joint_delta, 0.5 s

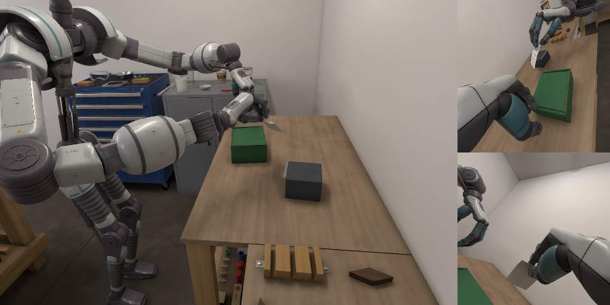R joints 49 54 -52 106 -54 -2 116, 752 -137 214, 62 53 -58, 46 36 82, 0, tips 22 50 153, 30 66 154, 5 67 154. L joints 64 47 -54 106 68 -66 2, 684 142 159, -1 0 -100, -68 73 0, 30, tips 21 -33 153, 30 -83 154, 6 -83 155. Torso joints 551. Base. Camera 732 -1095 559, -9 89 -45, 100 7 -6

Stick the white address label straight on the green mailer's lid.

R435374668402514837421500t501507497i500494498m500498499 L499500499499500501499499t500500500i500499500m500499500 B500500500
